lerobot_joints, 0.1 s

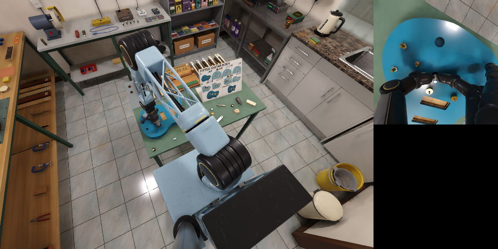R joints -10 68 1 101 -4 8 -5, 668 117 52, 4 1 -100, 95 32 4, 10, tips 0 -18 158, 30 116 164, 0 15 161, -30 117 163. Torso joints 824. Camera -2 172 1118, 43 -23 -87, -48 -88 0
{"j1.pos": -10.0, "j2.pos": 67.8, "j3.pos": 0.9, "j4.pos": 101.4, "j5.pos": -3.8, "j6.pos": 8.3, "j7.pos": -4.8, "grip.pos": 6, "thumb_x.pos": 0.0, "thumb_y.pos": -18.4, "thumb_z.pos": 158.2, "index_x.pos": 30.3, "index_y.pos": 115.7, "index_z.pos": 164.0, "middle_x.pos": 0.0, "middle_y.pos": 14.6, "middle_z.pos": 160.8, "ring_x.pos": -30.3, "ring_y.pos": 117.4, "ring_z.pos": 163.2, "t1.pos": 824.0}

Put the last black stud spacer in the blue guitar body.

{"j1.pos": -10.0, "j2.pos": 67.8, "j3.pos": 0.9, "j4.pos": 101.5, "j5.pos": -3.8, "j6.pos": 8.3, "j7.pos": -4.8, "grip.pos": 10, "thumb_x.pos": 0.0, "thumb_y.pos": -19.9, "thumb_z.pos": 158.2, "index_x.pos": 30.3, "index_y.pos": 122.5, "index_z.pos": 159.3, "middle_x.pos": 0.0, "middle_y.pos": 17.8, "middle_z.pos": 160.8, "ring_x.pos": -30.3, "ring_y.pos": 122.6, "ring_z.pos": 158.5, "t1.pos": 824.0}
